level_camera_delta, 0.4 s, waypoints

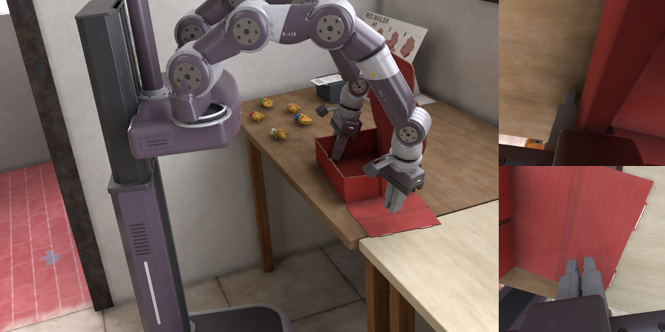R 256 701 1188, -14 96 24, 53 27 -80, 7. L 169 733 1566, -33 94 2, 15 7 -99, 16. Base. Camera 754, -5 43 90, 99 11 0

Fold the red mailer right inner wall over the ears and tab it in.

R493521510511529508501 L497506500501500505496 B500500500
